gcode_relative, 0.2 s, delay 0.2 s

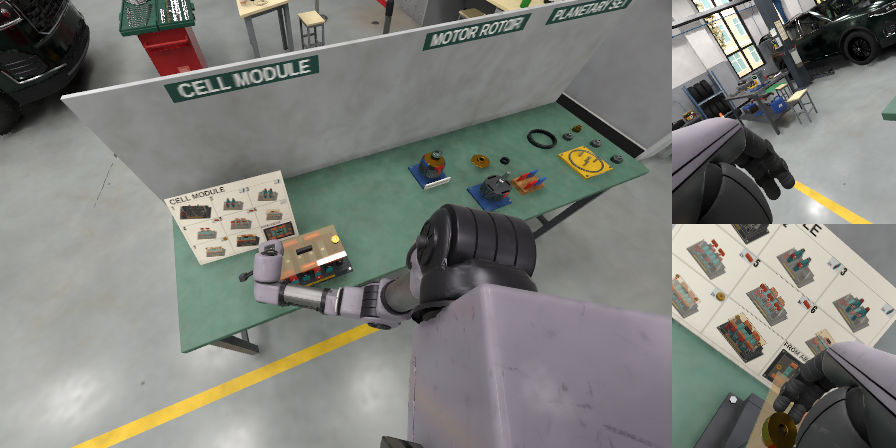R 463 -365 949, -1 0 -100, 49 -87 -1, 39, tips 15 20 124, 23 76 125, 5 74 125, -11 40 63, -27 38 57. L 229 276 1057, 30 -14 -94, -95 -10 -29, 42, tips 15 -18 124, 23 -75 125, 5 -75 125, -13 -76 122, -34 -76 109. Base. Camera 173 -67 1787, 10 -51 -86, -98 -19 0

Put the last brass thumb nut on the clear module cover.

T1 G91 G1 X0.3 Y0.1 Z0.5 A0.0 B-0.2 C23.4 S39.2
T1 M100 (ring) 0.3 -0.6 1.3
T2 G91 G1 X0.0 Y0.0 Z0.0 A0.0 B0.0 C0.0 S42.0
